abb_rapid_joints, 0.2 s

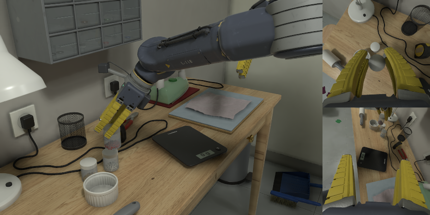R joints 48 63 -62 143 54 -71 -120, 502 -198 263, 66 42 -62, 61 -78 13, 110. L joints 85 5 -109 57 -137 59 53, 854 9 165, 62 -2 -79, -4 -100 -1, 43. Camera 720 745 537, -2 -92 -40, -100 3 -1
T_ROB_R: MoveAbsJ [48.0,62.6,-61.6,142.9,53.7,-71.3,-120.3], vmax, fine, tool0;
T_ROB_R: g_MoveTo 110.1;
T_ROB_L: MoveAbsJ [84.8,5.3,-109.3,57.1,-137.0,59.1,52.9], vmax, fine, tool0;
T_ROB_L: g_MoveTo 42.8;

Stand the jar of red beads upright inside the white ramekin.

T_ROB_R: MoveAbsJ [48.0,62.6,-61.6,142.9,53.8,-71.3,-120.2], vmax, fine, tool0;
T_ROB_L: MoveAbsJ [83.7,9.8,-107.8,56.6,-133.9,54.2,46.7], vmax, fine, tool0;
T_ROB_L: g_MoveTo 37.5;
